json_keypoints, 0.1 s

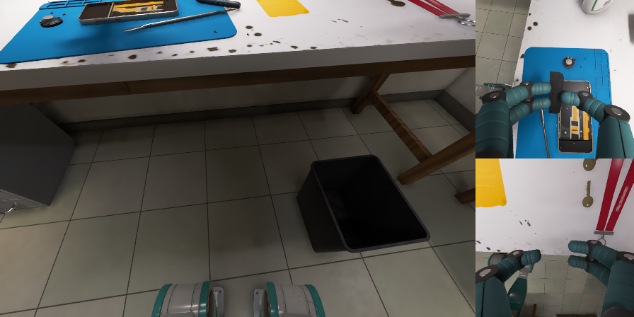R 488 -232 838, 1 -2 -100, 25 -97 3, 35, tips 0 -27 129, 12 26 130, -12 26 130. L 471 208 825, -13 48 -87, 97 23 -2, 12, tips 0 17 129, 12 -13 131, -12 -13 131. Base. Head 0 57. Camera 162 0 868, 54 0 -84, 0 -100 0
{"right": {"points": [486.8, -229.5, 958.2, 481.4, -205.6, 837.5, 495.1, -259.2, 838.9], "thumb": [0.0, -26.8, 128.9], "index": [11.5, 25.6, 130.3], "middle": [-11.5, 25.6, 130.3]}, "left": {"points": [486.6, 150.5, 929.1, 486.4, 211.8, 824.7, 454.8, 204.4, 825.5], "thumb": [0.0, 16.7, 129.5], "index": [11.5, -12.9, 131.0], "middle": [-11.5, -12.9, 130.9]}, "base": [0.0, 0.0, 0.000], "head": [-0.001, 1.000]}

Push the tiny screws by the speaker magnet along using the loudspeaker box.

{"right": {"points": [486.8, -229.4, 958.2, 481.4, -205.5, 837.5, 495.1, -259.2, 839.0], "thumb": [0.0, -26.9, 128.8], "index": [11.5, 26.2, 130.3], "middle": [-11.5, 26.2, 130.2]}, "left": {"points": [493.5, 182.9, 924.0, 484.0, 244.1, 820.1, 456.0, 233.6, 820.8], "thumb": [0.0, 15.3, 129.4], "index": [11.5, -11.6, 130.1], "middle": [-11.5, -11.7, 130.1]}, "base": [-0.2, -0.2, 0.000]}
